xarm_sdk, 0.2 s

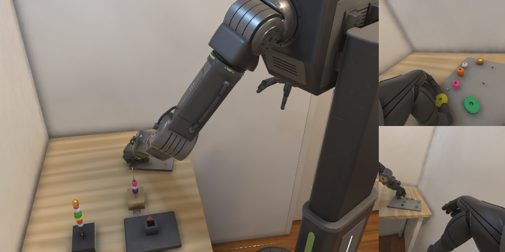R 280 -142 206, 19 47 -86, 91 25 34, 81, tips 13 -10 103, 18 89 104, 3 90 105, -11 90 102, -24 88 86. L 502 261 8, 13 -35 -93, -93 -36 0, 10, tips 14 -23 90, 15 -54 90, 5 -37 60, -8 -34 53, -18 -33 48. Base. Camera -451 785 882, 65 -51 -57, -62 -78 -1
right.set_servo_cartesian([279.9, -142.4, 205.8, 158.3, -22.5, 114.1])
right.set_gripper_position(850)
right.move_thumb(12.6, -10.4, 103.3)
right.move_index(17.7, 89.0, 104.3)
right.move_middle(3.3, 89.6, 105.3)
right.move_ring(-10.5, 89.9, 102.2)
right.move_little(-23.6, 87.9, 85.7)
left.set_servo_cartesian([502.4, 260.5, 7.6, 179.8, -22.0, -68.9])
left.set_gripper_position(104)
left.move_thumb(14.3, -22.8, 89.7)
left.move_index(14.9, -53.8, 90.5)
left.move_middle(5.0, -36.6, 59.9)
left.move_ring(-7.8, -33.9, 53.3)
left.move_little(-18.0, -33.1, 48.5)
base.move(0.0, 0.0, 0.0)

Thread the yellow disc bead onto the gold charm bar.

right.set_servo_cartesian([279.7, -142.4, 205.8, 158.4, -22.5, 114.1])
right.move_thumb(12.5, -10.3, 103.3)
left.set_servo_cartesian([502.1, 261.2, 12.9, 179.8, -22.1, -68.9])
left.set_gripper_position(0)
left.move_thumb(15.3, -29.8, 87.7)
left.move_index(15.9, -45.8, 88.4)
left.move_middle(5.0, -36.6, 56.9)
left.move_ring(-7.9, -33.9, 51.4)
left.move_little(-17.0, -34.1, 46.5)
base.move(-0.2, 0.0, 0.0)
